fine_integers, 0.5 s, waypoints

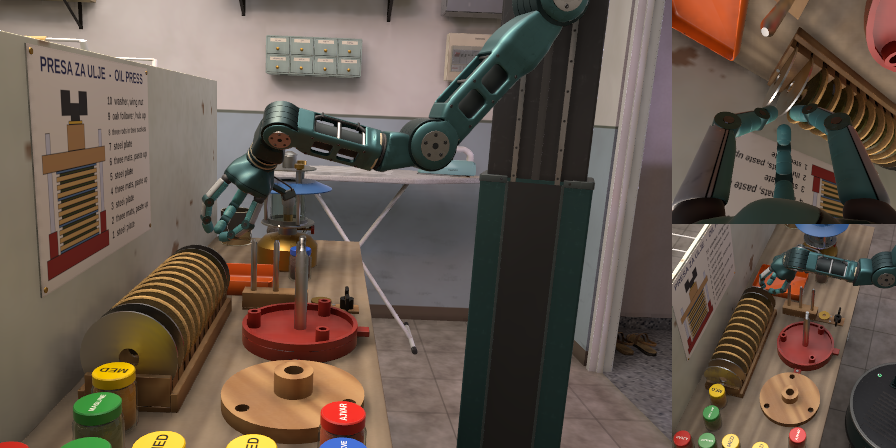R 333 -533 145, 21 -47 -86, 91 41 0, 18, tips 0 -17 152, 15 9 153, -15 9 153. Base. Camera 1233 63 374, -91 -36 -20, -38 92 4
33331,-53340,14454,14493,22317,-3941,1783,0,-1731,15236,1488,859,15261,-1485,857,15261,0,0,0

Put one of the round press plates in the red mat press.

25636,-55755,14563,15449,21735,-4282,1801,0,-1770,15275,1526,862,15275,-1524,860,15275,3255,106,669
